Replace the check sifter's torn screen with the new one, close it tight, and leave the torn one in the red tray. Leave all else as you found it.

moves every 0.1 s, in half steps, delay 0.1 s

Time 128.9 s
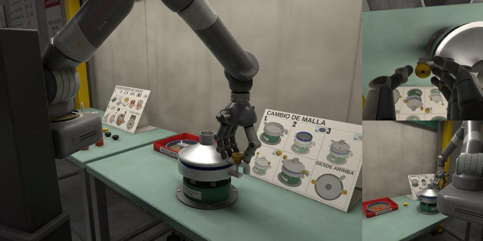C515 R547588465500600500425500567046t500465676i530533678m500533678r470533678e478459427

R500500500500422500500t500505500i500496500m500496500r500496500
R500500500500464500500t500505500i500496500m500496500r500496500
R499500502i500496500m500501500r500496500
Rt500504499i500499500m500498500r500499500
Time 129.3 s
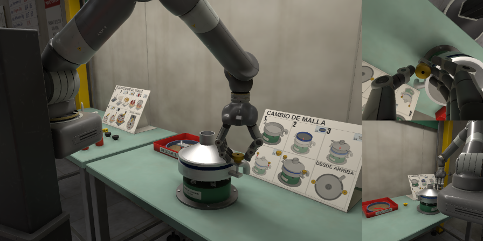C515 R547588465500600500404500526037t500470676i530528678m500530678r470529678e479461422

Rt500515495i500494498m500492498r500494498
R499500502500526500500t500524491i500490497m500486497r500490497e498490518
R499500502500568500500t500523491i500490497m500487496r500490497
R497500501500598500500t500521492i500493498m500485496r500493498
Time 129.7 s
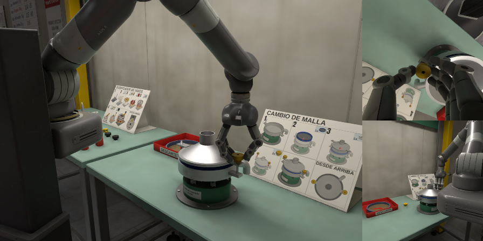C515 R547588465500600500409500541033t500474675i530521676m500530678r470521676e479459426

R495498503500606500500t500517495i500497500m500486497r500497500
R496498505500608500500t500512496i500501501m500487497r500501501
R498500506500608500500t500509498i500504502m500489498r500503502
R498498506500608500500t500505499i500506502m500491499r500506502
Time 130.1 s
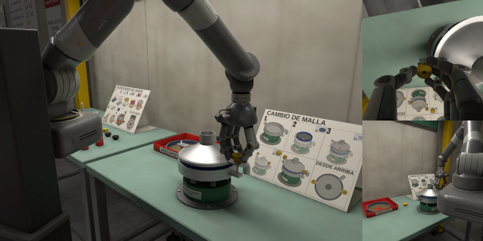C515 R547588465500600500466500594033t500475675i530517675m500531678r470518675e478456433

R498498506500608500500t500502500i500506502m500493499r500506502
R501500504500608500500t500501499i500505501r500505501
R501500504500608500500t500501499i500504501m500495499r500504501
R499500502498610499500m500496499
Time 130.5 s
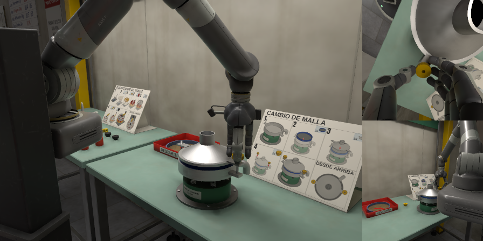C515 R547588465500600500546500589034t500472676i530524677m500529679r470524677e476454441

R499500502498612499500t500505499i500501500r500501500
R499500502500612500500t500508498i500499499m500495498r500499499
R500500500501612498500t500512497i500496499m500493498r500497499e495496530
R502500501501610498500r500497499
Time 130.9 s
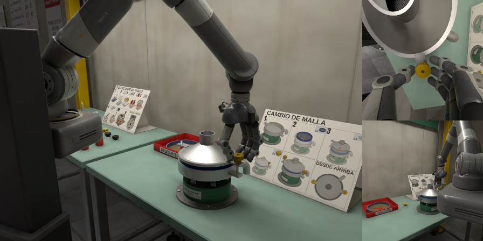C515 R546588465500600500597500524034t500471676i530524677m500528678r470525677e475453449

R502500501500610500500
R504500501500612500500t500509497i500499500
R504500499498612499500t500506498i500501500m500494498r500501500
R504500499498614499500t500505499i500502501m500495499r500502501
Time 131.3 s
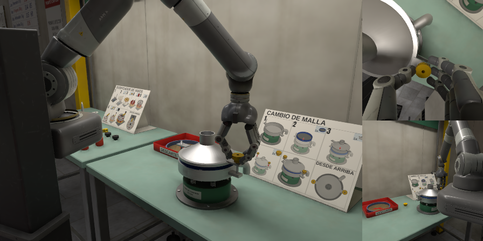C515 R546588466500600500582501442033t500473676i530521677m500529678r470522677e474452457

R503500499500616500500t500504499i500503501
R503500497501618498500t500505499e495502534
R503500497498618499500
R501500496498616499500t500504499
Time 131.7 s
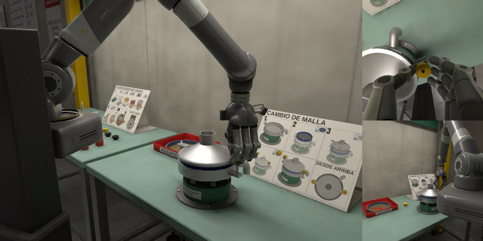C515 R546588466500600501506501400034t500472676i530524678m500529678r470524677e473453466

R501500496498616499500t500503499m500497499
R501500496500616500500t500501500m500499500e495510541
R501500496500578500500t500499500i500501500m500501500r500501500
R499500497498486499500t500498500i500503500m500503500r500503500
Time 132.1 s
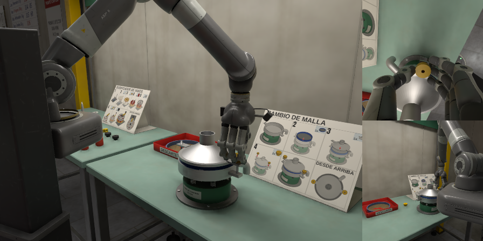C515 R547588466500600500429500430035t500471676i530524678m500529678r470524677e472455474

R498500499500412500500t500496500i500504500m500504500r500505500
R500500500500386500500t500494500i500508500m500507500r500507500
R501500498500384500500t500493499i500507500m500503499r500507500e507492452
R500500500500384500500t500496499
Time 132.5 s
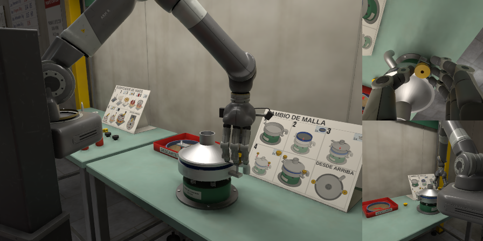C515 R547588465500600500483500401045t500466677i530530678m500534678r470530678e473453466

R500498500500384500500m500499500
R500500500500384500500i500501500
R500500500500384500500
R498500499500386500500
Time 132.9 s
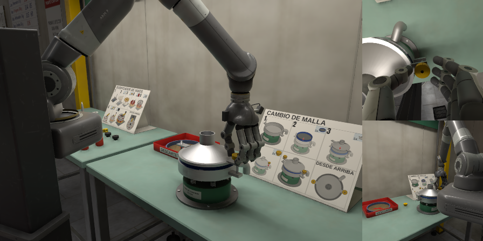C515 R547588465500600500566499425048t500463676i530533678m500534678r470533678e474452458

R498500499502390501500e506502456
R500500500501390503500
R500500500500390500500
R499500502500390500500
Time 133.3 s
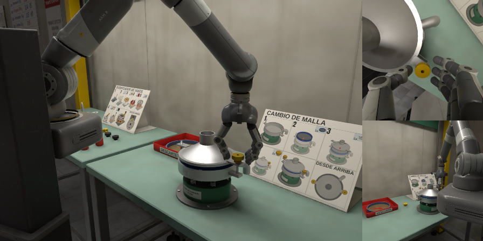C515 R547588465500600500600500502048t500463676i530533678m500534678r470533678e475453449

R500498500500390500500e506506460
R501500498500390500500
R501500498500390500500
R499500502500390500500
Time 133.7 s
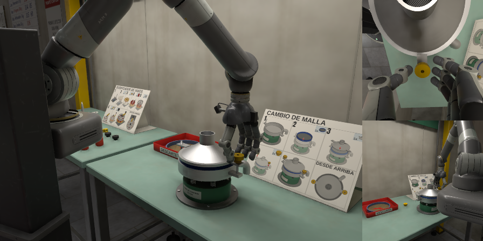C515 R547588465500600500564500577047t500463676i530533678m500534678r470533678e476454441

R499500502500390500500
R500500500500392500500
R501500498500396500500e506514462
R500500500500396500500
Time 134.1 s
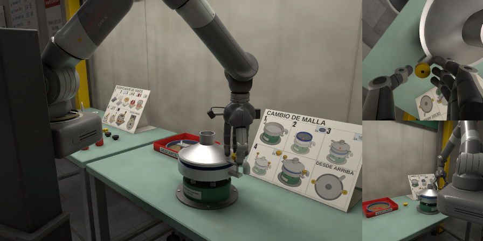C515 R547588465500600500485500599047t500463676i530533678m500534678r470533678e477456433

R500500500500394500500
R500500500500394500500t500505500i500496500m500495500r500496500
R500500500500396500500
R500500500500408500500i500496500m500495500e507518464
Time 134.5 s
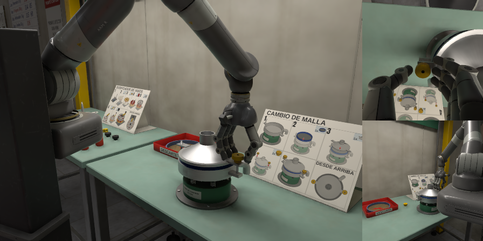C515 R547588465500600500417500556044t500465676i530532678m500532678r470532678e478459427

R500500500500450500500t500504501i500496501m500495500r500496501
R500500500500486500500t500504501i500496501r500496501
Rt500501500i500501500m500499499r500500501
Rt500507498i500498499m500496499r500498499
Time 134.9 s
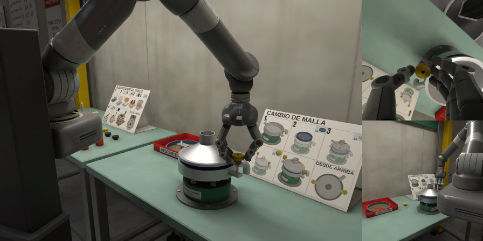C515 R546588465500600500404500527036t500469676i530527679m500529679r470528678e479461423

R500500500500514500500t500511496i500495498m500493498r500496498
R500500500500554500500t500513495i500493498m500491498r500494498e496484532
R499500502500592500500t500514495i500493498m500489497r500494498
R497498501500604500500i500496499
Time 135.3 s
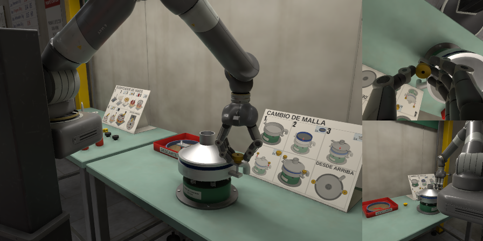C515 R547588465500600500415500553033t500473675i530523677m500529678r470524677e478458429

R497498501500606500500t500514496i500496499m500487497r500496499
R499500502500608500500t500513496i500498500
R499498502498606499500t500512496r500499500
R499498502498606499500t500510498i500501501m500489498r500501501
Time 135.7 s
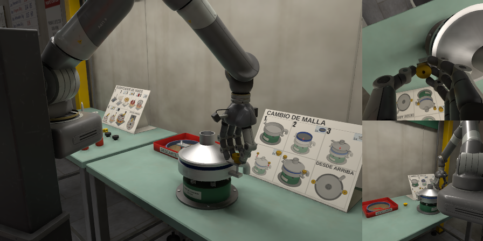C515 R546588465500600500481500598032t500473675i530519676m500529678r470519676e477455436

R501500503500608500500t500508498i500502501m500490498r500502501e495492530
R501498503500610500500t500506499i500503501m500491498r500503501
R501500503500612500500t500505499i500503501m500493499r500503501
R502500501498612499500t500502499i500504501m500494499r500504501
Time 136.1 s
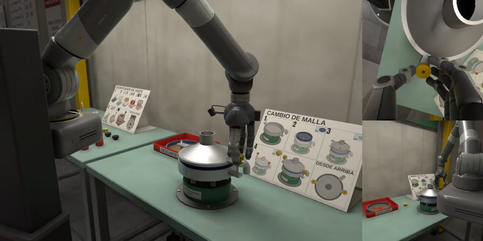C515 R546588465500600500560500580033t500472676i530521677m500529678r470521677e476454444

R502500501498610499500t500502499
R502500501500610500500t500501500m500495499r500503501
R501500498500610500500t500504499m500495498r500501500e497498528
R501500498500610500500t500507498i500499500m500493498r500499500
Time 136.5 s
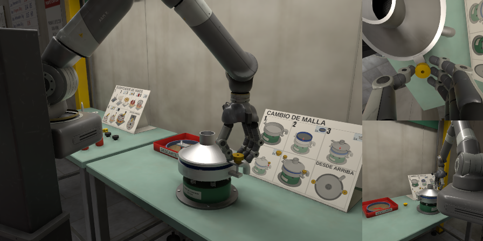C515 R546588466500600500600500507034t500470676i530524677m500528679r470525678e475453452

R500500500500610500500t500509497r500498499
R500500500498612499500i500498499
R500500500498614499500m500493498
R501500498500614500500t500509498r500499500
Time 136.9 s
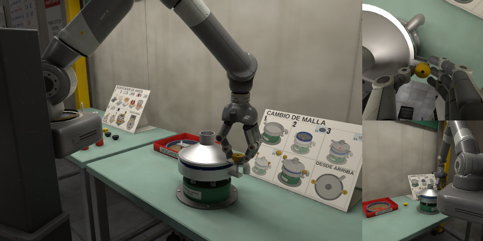C515 R546588466500600500562500421033t500471676i530522677m500528678r470523677e474453461

R501500498500616500500i500499500m500492498r500498500e495504534
R501500498500616500500t500510497i500499500m500491498
R501500498500616500500
R501500498498616499500t500507498m500494499
